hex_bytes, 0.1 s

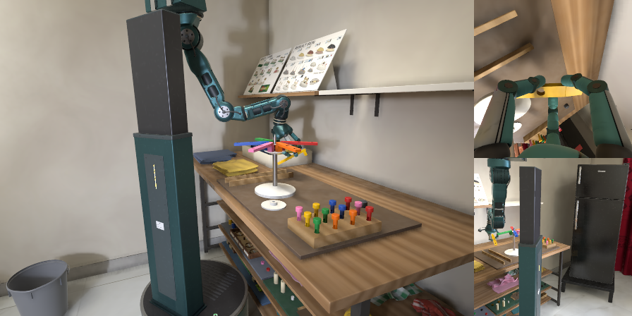R 259 261 1243, 47 87 -17, 74 -49 -46, 33, tips 0 -24 152, 21 12 152, -23 13 152. Base. Camera 401, -1 21 98, 100 3 0

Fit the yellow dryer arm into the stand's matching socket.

7BB85079E81777A9C9CA2800800800800800800800800800800800800
